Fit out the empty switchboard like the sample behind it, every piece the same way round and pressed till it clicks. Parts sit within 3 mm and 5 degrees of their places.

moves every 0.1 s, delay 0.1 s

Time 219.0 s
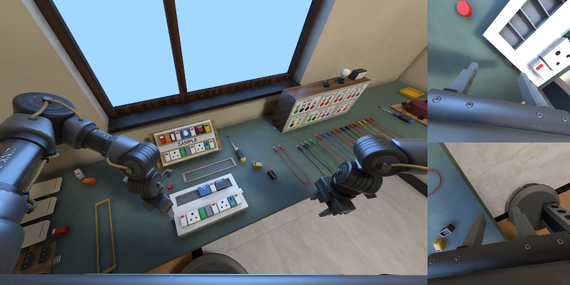C548 R597650304500600500511500401050e647553284 L447660307501600502583500444076e400561324 E500548

L419500487499456500500
L420500479499456500500e418502425
L423503471499458501500
L428506467499460501500
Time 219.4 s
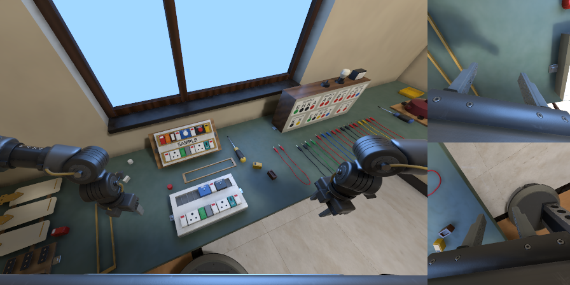C548 R597650304500600500511500401050e647553284 L416660301501600501600499500076e366560301 E500548

L439514468500465500500
L453522473500471500500
L471521482500482501500e486510463
L484515491500491501500
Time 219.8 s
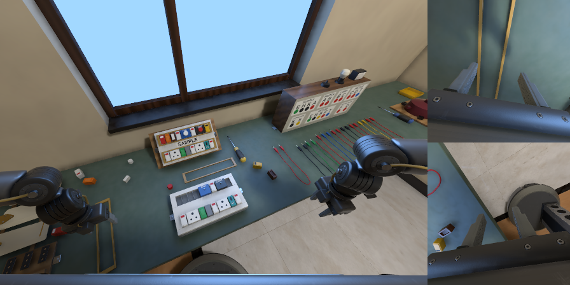C548 R597649304500600500511500401050e648553285 L394666290501600500590499544076e348561272 E500548

L494507498500497500500
hold
hold
hold
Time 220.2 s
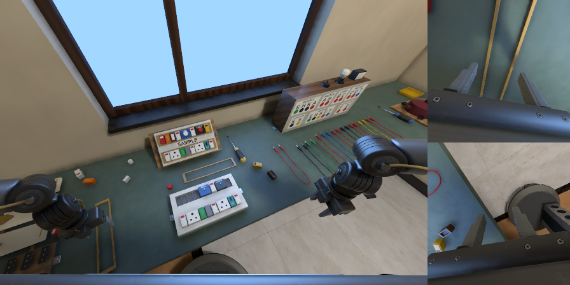C548 R597650304500600500511500401050e647553285 L392669289500600500588500548076e346563266 E500548

L500500499
hold
L502500499
L502500499
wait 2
